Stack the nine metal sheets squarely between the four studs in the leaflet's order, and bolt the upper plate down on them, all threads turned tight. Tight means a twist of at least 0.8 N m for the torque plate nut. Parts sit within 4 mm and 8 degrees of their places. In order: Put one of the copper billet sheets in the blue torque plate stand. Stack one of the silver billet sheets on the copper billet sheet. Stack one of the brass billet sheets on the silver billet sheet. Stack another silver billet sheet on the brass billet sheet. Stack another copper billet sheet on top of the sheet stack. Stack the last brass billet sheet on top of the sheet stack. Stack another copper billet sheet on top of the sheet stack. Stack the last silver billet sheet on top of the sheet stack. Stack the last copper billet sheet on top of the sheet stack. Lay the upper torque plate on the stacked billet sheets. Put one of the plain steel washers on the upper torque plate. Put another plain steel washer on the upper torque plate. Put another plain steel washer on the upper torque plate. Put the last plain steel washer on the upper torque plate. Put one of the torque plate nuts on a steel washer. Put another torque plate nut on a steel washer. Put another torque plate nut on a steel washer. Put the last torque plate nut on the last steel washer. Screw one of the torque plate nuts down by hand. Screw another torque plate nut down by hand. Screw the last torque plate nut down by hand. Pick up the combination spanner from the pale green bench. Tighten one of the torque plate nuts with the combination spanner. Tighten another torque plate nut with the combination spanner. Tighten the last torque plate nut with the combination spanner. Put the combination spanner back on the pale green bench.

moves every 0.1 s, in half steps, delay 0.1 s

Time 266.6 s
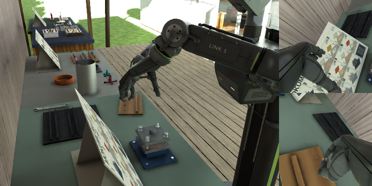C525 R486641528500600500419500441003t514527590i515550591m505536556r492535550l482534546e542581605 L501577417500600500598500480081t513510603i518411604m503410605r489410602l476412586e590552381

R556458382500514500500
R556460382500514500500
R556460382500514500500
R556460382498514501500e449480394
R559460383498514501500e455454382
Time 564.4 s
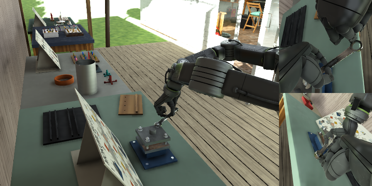C525 R536631493486595472464469412000t518536568i515537603m505537563r492534555l482532550e614585558 L528633475522595476582469452003t516473591i516453592m505462553r492464547l482465543e546560402

R519498485500514500500i499502501 L507500492500514500500
R519498485500514500500 L509500491500514500500t499494497
R519498485500514500500i499504501 L507498492500514500500
R519498485500514500500i499505501 L507498492500514500500
R518498483500514500500 L508500490502514499500
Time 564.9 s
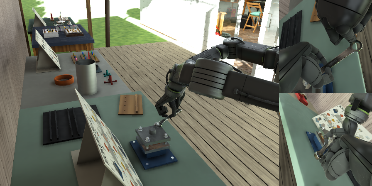C525 R540631491483595474455469417000t518537568i515538604m505537563r492534555l482532550e617582560 L529633474519595474577469444003t516473591i516453592m505462553r492464547l482465543e546560400

R518498483500516500500i499505501 L508500490502514499500
R519498480500516500500 L508500490500514500500
R519498480500516500500 L508498490500514500500
R519498480500514500500i498506502 L508498490500514500500
R516498482500512500500 L507498490500512500500
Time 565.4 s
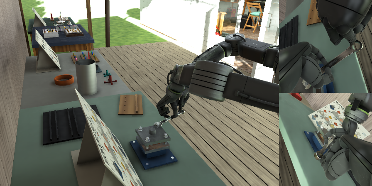C525 R543632488480595475445468422000t518537568i515539604m505537563r492534555l482532550e620579561 L531633472517595472571469436003t516473591i516453592m505462553r492464547l482465543e545561397

R514498483500508500500e494476496 L506500493500508500500
Ri499505501 Lt500493496
R506498489500502500500
hold
Ri498506502
